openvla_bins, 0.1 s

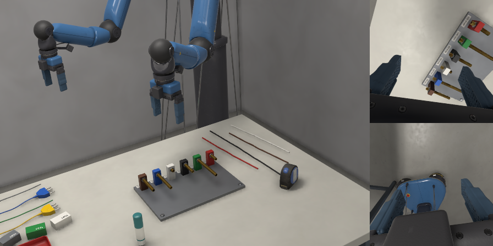R -514 -152 1897, 8 89 45, -73 -26 63, 94. L -55 -25 1570, 8 89 45, 73 26 -63, 94. Base. Camera 1731, -8 -89 -45

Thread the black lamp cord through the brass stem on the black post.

128 128 128 128 128 128 255 128 128 128 128 128 128 255 129 127 128
